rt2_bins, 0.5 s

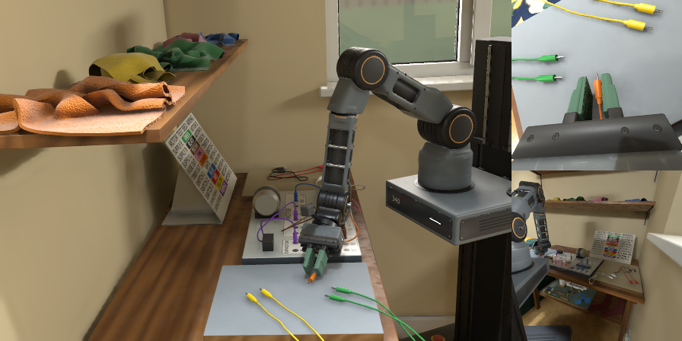R 520 119 49, 60 58 -55, 70 -72 0, 17. Base. Camera 1025 1191 676, -32 -90 -31, -93 35 -6

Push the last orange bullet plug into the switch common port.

0 128 128 122 128 129 127 210 128 128 128
